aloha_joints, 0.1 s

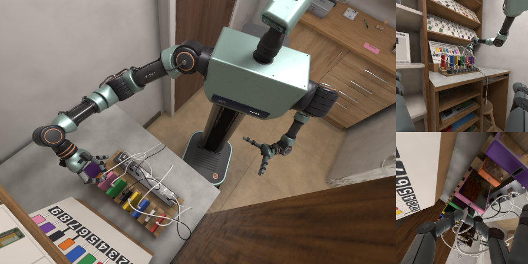R joints 23 51 78 87 -95 157, 532 -422 1066, 22 60 -77, -89 -21 -42, 45, tips 0 -6 143, 12 104 128, -12 8 144. L joints -54 22 95 147 -76 -60, 166 169 947, 56 -80 20, -81 -58 -5, 126, tips 0 96 132, 12 -103 128, -12 -103 128. Torso joints 807. Base. Camera 585 -99 1848, -44 -3 -90, -31 94 12
[-0.942, 0.385, 1.664, 2.562, -1.324, -1.055, 1.00, 0.000, 0.096, 0.132, 0.012, -0.103, 0.128, -0.012, -0.103, 0.128, 0.402, 0.896, 1.364, 1.519, -1.658, 2.744, 0.36, 0.000, -0.006, 0.143, 0.012, 0.104, 0.128, -0.012, 0.008, 0.144, 0.807, 0.000, 0.000, 0.000]

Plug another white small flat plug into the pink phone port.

[-0.941, 0.385, 1.663, 2.562, -1.325, -1.055, 1.00, 0.000, 0.096, 0.132, 0.012, -0.103, 0.128, -0.012, -0.103, 0.128, 0.399, 0.889, 1.353, 1.512, -1.655, 2.732, 0.24, 0.000, 0.006, 0.137, 0.012, 0.104, 0.128, -0.012, -0.006, 0.137, 0.807, 0.000, 0.000, 0.000]
